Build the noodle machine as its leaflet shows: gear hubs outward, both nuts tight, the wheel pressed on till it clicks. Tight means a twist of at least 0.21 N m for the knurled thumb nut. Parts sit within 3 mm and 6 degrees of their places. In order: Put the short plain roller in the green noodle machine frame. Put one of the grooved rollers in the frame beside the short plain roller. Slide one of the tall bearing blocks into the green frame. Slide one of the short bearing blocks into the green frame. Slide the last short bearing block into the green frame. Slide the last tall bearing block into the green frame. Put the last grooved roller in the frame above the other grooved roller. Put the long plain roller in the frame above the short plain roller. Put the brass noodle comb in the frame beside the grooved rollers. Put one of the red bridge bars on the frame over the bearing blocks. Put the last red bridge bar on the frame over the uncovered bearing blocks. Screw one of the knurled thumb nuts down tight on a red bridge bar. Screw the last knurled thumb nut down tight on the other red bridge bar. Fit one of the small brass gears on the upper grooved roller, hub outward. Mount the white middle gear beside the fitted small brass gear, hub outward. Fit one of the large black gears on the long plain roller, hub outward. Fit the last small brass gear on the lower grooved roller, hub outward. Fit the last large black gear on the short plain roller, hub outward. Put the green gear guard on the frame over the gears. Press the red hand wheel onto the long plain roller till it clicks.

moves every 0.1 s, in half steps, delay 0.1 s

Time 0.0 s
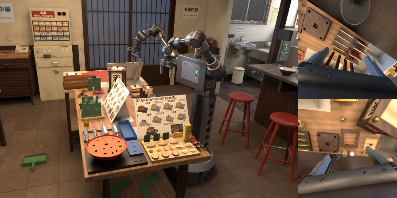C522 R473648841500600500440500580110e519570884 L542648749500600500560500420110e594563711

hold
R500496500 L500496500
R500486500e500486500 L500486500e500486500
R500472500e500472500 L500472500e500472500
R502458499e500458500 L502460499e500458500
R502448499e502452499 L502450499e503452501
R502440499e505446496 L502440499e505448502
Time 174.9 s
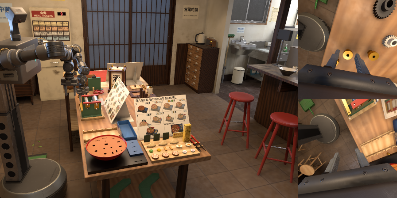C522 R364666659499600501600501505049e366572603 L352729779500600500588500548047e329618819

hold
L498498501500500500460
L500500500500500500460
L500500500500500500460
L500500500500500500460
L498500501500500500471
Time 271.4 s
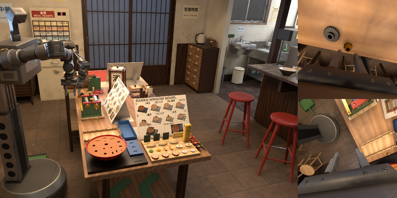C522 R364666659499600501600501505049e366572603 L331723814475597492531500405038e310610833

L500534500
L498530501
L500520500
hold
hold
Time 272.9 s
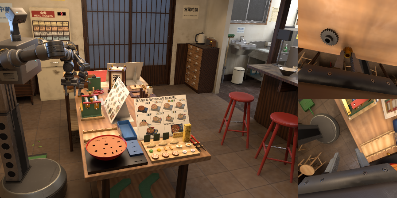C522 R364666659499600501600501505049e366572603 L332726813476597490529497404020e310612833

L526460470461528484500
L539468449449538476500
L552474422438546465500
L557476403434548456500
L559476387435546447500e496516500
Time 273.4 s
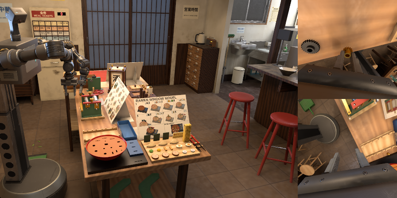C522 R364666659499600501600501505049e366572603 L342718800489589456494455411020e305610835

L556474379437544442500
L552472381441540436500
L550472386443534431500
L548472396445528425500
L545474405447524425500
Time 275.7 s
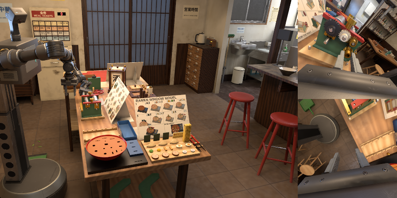C522 R364666659499600501600501505049e366572603 L366709749522524406411465470020e308637825

L504500490
L504500490
L502500490
L502500488
L502500488
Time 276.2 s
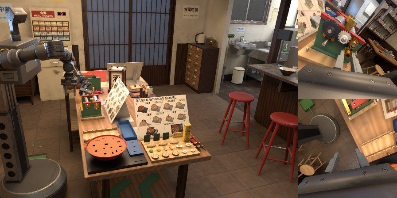C522 R364666659499600501600501505049e366572603 L367709746522524406411465470020e309638824

L504500488
L504500490
L504500490
L502500490
L502500490
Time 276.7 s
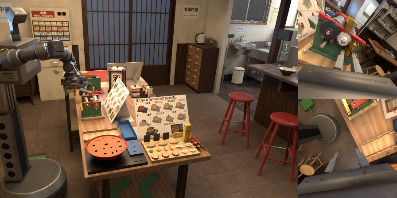C522 R364666659499600501600501505049e366572603 L367709743522524405411465470020e310638823

hold
hold
hold
L500500500500500500510
L500500500500500500506
hold
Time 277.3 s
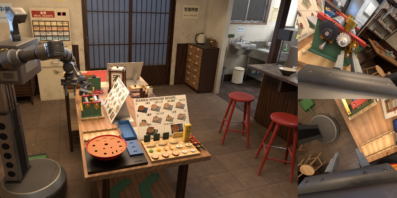C522 R364666659499600501600501505049e366572603 L368709743522524405411465470025e311639823

hold
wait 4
L496494517
L490490534
L486490549504500500500
L481492553511502500512
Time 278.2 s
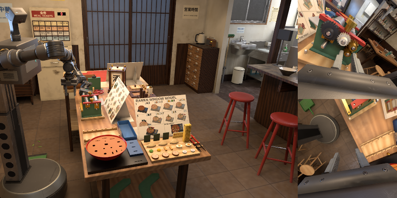C522 R364666659499600501600501505049e366572603 L367708745523524406411465470026e309637824

L472498568523502499500
L461506583537504500500
L450518605555506501500e477406544
L445526623568508502500
L444532636581512503500
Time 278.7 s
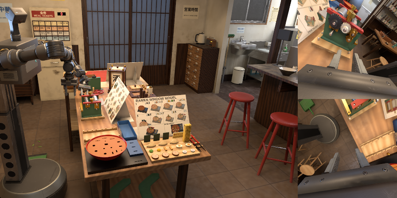C522 R364666659499600501600501505049e366572603 L358709766520550416410475464038e303618835

L447534643587516505500
L452530650590518508500e480448515
L456524655589520511500
L457516652586520514500
L457510646580520515500e508488499
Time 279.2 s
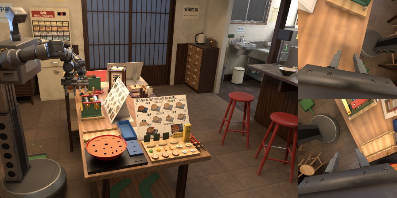C522 R364666659499600501600501505049e366572603 L347716798510591460407495464038e298607838

L456508629572516516500
L458508608560514514500
L466514581548512512500
L474520558539510510500
L483524533527506508500e525526487
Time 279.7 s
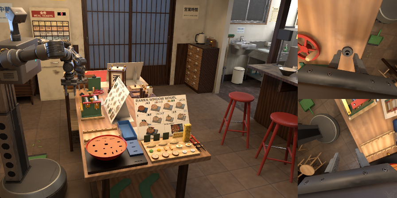C522 R364666659499600501600501505049e366572603 L337718827497599512403501476038e300606838

L492526516515504505500
L498518505507502501500
hold
hold
hold
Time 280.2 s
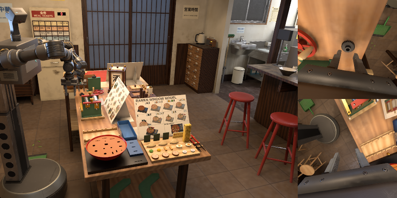C522 R364666659499600501600501505049e366572603 L335723831495597525402500479038e304610836

hold
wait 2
L501514497500498500500
L503526497
L501534497
L500532500
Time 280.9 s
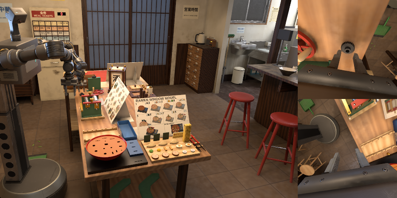C522 R363666659499600501600501505049e366572603 L335725831494597525402500478038e305611835

L500520500
hold
hold
L500498500500500500462
hold
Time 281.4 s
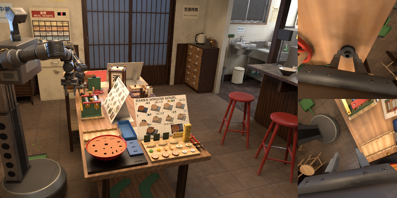C522 R364666659499600501600501505049e366572603 L335729831494597525402500478038e307614834

L500500500
hold
hold
hold
hold
hold
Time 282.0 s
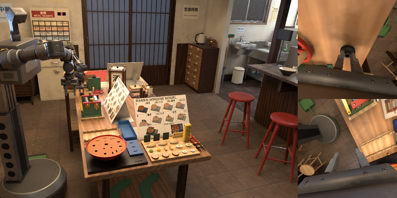C522 R364666659499600501600501505049e366572603 L335729831494597525402500478020e307614834

L501486497497500499500
L502470495495500498500
L508452484487500495500
L514446466475498493500
L534452432458496487500
L554464402440496481500
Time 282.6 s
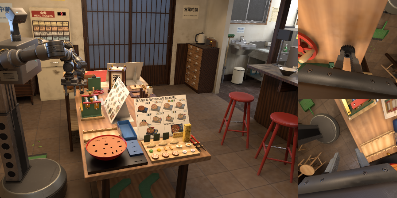C522 R364666659499600501600501505049e366572603 L337722828497598517402501478020e301609837

L576480375424496478500
L592488362413496473500
L606494359406496472500
L611494361404494473500
L608492364407496474500
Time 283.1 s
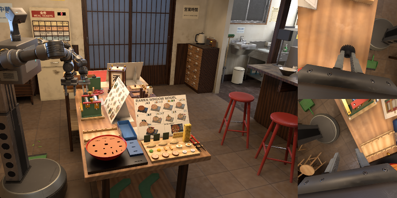C522 R364666659499600501600501505049e366572603 L355717799515590458404503473020e299612837

L600486370411496474500
L583484381424498478500
L566484393437498483500
L548486407454498489500
L535490418468498491500
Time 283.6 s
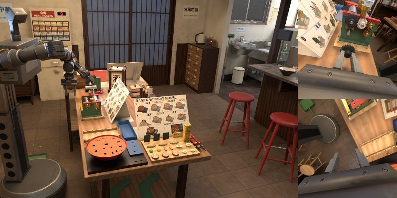C522 R364666659499600501600501505049e366572603 L377714770528540413405501469020e309635825

L523494436483500496500
L516498450493500499500
L509500475
L504500488
hold
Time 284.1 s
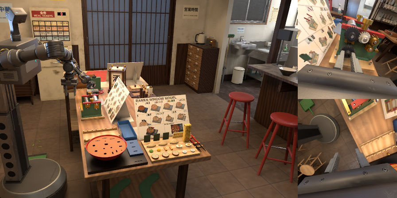C522 R364666659499600501600501505049e366572603 L383713756530526408405500469020e312644818

hold
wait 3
L499498498
L500498494
L501500491
L502500488
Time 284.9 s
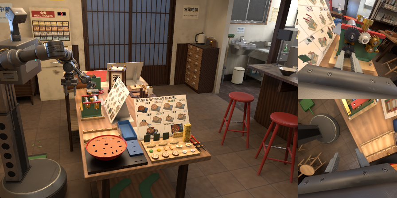C522 R364666659499600501600501505049e366572603 L383713755530526408405500469020e312644818

L502500488
L502498488
L504500488
L504500488
L504500488
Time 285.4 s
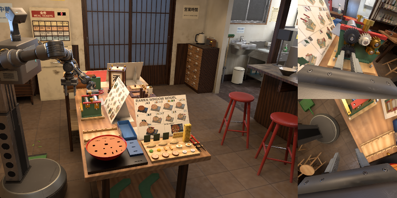C522 R364666659499600501600501505049e366572603 L384713752530526408405500469020e313644818

L504500488
L502500488
L502500490
L502500490
L504500488
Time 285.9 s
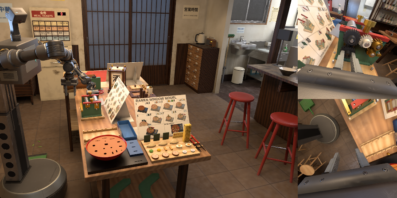C522 R364666659499600501600501505049e366572603 L385713750530526408405500469020e314645817

L502500490
hold
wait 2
L499500498500500500510
L499500498500500500506
hold
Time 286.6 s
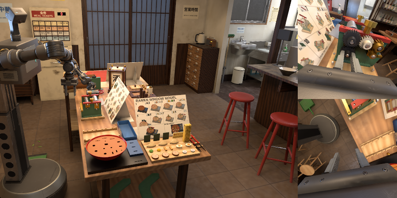C522 R364666659499600501600501505049e366572603 L385713748530526408405500469020e314645816

L500500500
hold
hold
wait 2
L495494515
L490490532
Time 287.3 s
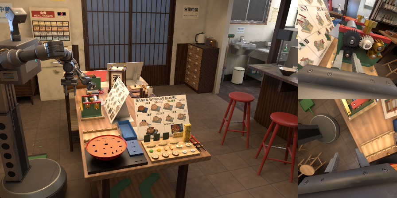C522 R364666659499600501600501505049e366572603 L385713748530526408405500469026e314645816

L487488542501498508500
L485490543503496518538
L487486551506490536500
L485484563511484552500
L482478577514474570500
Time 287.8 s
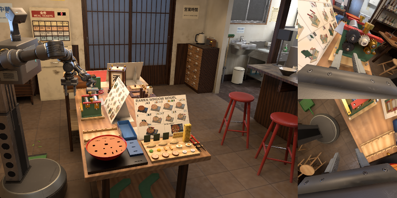C522 R364666659499600501600501505049e366572603 L382710759529533410408485464038e311640821

L480476586517468582500
L479474595520460585500
L478474598522454584500
L477472601524448579500
L474470604525444576500e496434521
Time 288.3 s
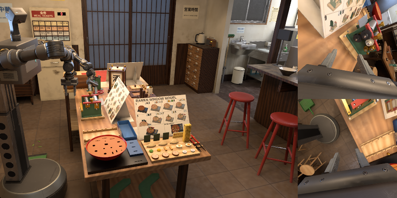C522 R364666659499600501600501505049e366572603 L377704781523564426450443435064e307623831

L474470608527440571500
L472470611528434568500
L470470616531430563500
L471470618533426558500
L472470620537424552500
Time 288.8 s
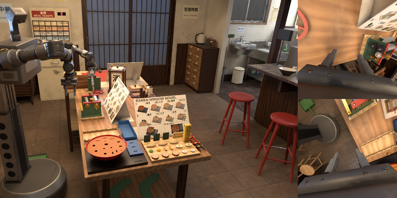C522 R364666659499600501600501505049e366572603 L370697808512588454525452416064e305610835

L473470622539422547500
L473470624540420540500e516472496
L473472624542416534500e524464495
L477474622544416527500e531452491
L481476621548416521500e534454484
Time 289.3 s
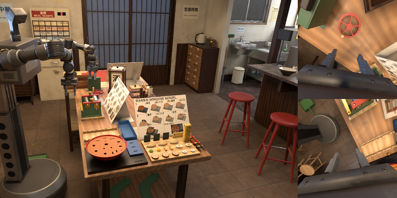C522 R364666659499600501600501505049e366572603 L363690837499599488584494446064e307602835

L484478619549416514500e537468485
L485482615551416509500
L490486602550422501500
L494494585549430497500
L496502564542442496500
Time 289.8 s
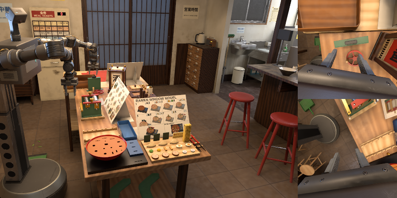C522 R364666659499600501600501505049e366572603 L359686864487597522599510513064e314596832

L501508545534456494500
L504514524524472495500
L502518510514484496500
hold
L500506500504498498500
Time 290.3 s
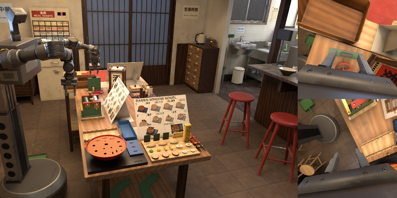C522 R364666659499600501600501505049e366572603 L359689872482591538591501542064e320600828

L502500499502500499500
hold
hold
hold
hold
L498516501
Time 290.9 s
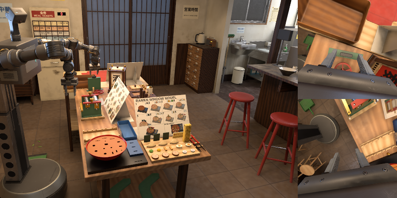C522 R364666659499600501600501505049e366572603 L359689872482590539590500543064e320601828

L496532502500498500500
L497542499
L499538498
L500524500
L500510500499500498500
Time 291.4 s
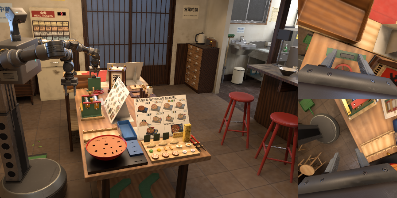C522 R364666659499600501600501505049e366572603 L359696872481590538590500543064e322606827

hold
L499498498500500500460
L500498500500500500460
L500498500500500500460
L500500500500500500460
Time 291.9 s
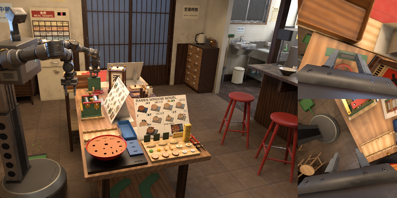C522 R364666659499600501600501505049e366572603 L359697872482591538590500543044e322606827

L500500500500500500490
L500500500500500500490
L500500500500500500490
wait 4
L500480500
L499460498498504501500
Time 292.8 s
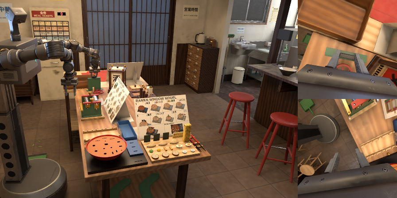C522 R364666659499600501600501505049e366572603 L359697872482591538590500544043e322606827

L500434494494512502500
L498418484490522506500
L500404463481540512500e471434519
L500402444474558515500e468422516
L503416419469574515500e465420515
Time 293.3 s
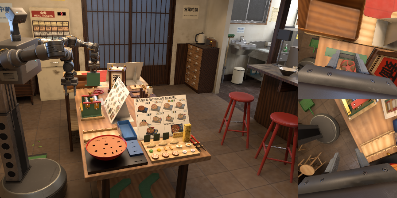C522 R364666659499600501600501505049e366572603 L359680867484593533597508525043e317596830

L502434400466584516500e467428509
L503456388467590514500e473446507
L505472381465592510500e479468507
L508486378466594506500e482486508
L509498375467594503500e489494505
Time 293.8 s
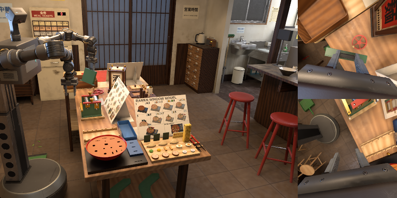C522 R364666659499600501600501505049e366572603 L360667843491598516587516453043e310581833

L510508372470594500500e493500503
L512514372472594496500e502500499
L514518371473594492500e507506497
L515524368474596489500e512514497
L515528368474596485500e516520496
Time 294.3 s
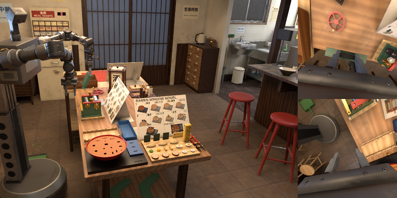C522 R364666659499600501600501505049e366572603 L363670813499600497527498404043e309581833

L517532369475594482500e528520489
L517536369478594479500e531522487
L521538368480594474500e538522482
L521540368481592471500e546524475
L524538371483588468500e548524474
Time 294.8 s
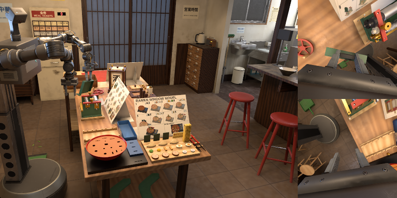C522 R364666659499600501600501505049e366572603 L367679783507597478449485415043e315586831

L524534380485580469500
L524528391488570470500
L522520406492556475500
L521514420493542479500
L518506438494526485500
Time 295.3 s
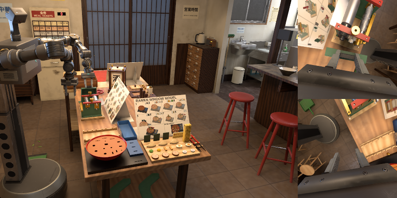C522 R364666659499600501600501505049e366572603 L373686757512592463409496460043e326592824

L514502451497514493500
L512498456498506496500
L511498459
L508498473
hold
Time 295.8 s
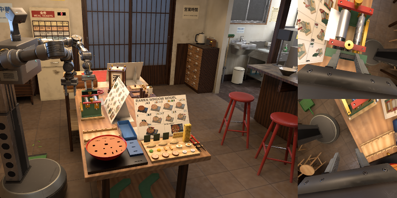C522 R364666659499600501600501505049e366572603 L377687745514591460405500468043e334594818

hold
L498498501
hold
hold
hold
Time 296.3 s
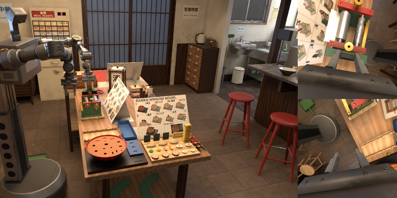C522 R364666659499600501600501505049e366572603 L377687745514591460405500468043e335594817

L499500498
L497504499501502502500e505496496
L496508500e506498493
L498510501
L498510501
